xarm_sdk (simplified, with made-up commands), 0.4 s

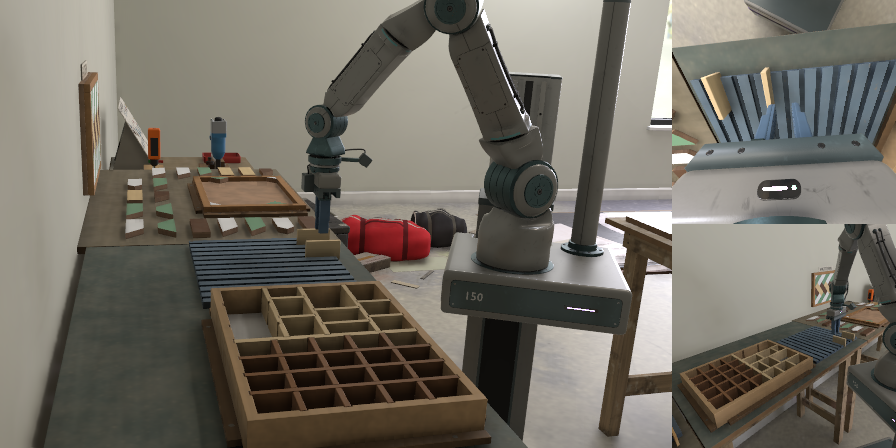R 65 -401 86, 0 0 -100, 89 46 0, 22. Base. Camera 1538 -55 502, -94 -20 -26, -22 97 5
arm.set_servo_cartesian([65.0, -401.4, 86.2, -180.0, 0.1, 117.3])
arm.set_gripper_position(169)
base.move(0.0, 0.0, 0.0)

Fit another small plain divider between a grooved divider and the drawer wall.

arm.set_servo_cartesian([36.7, -403.1, 66.3, -179.7, 0.0, 117.3])
base.move(0.0, -0.1, 0.0)
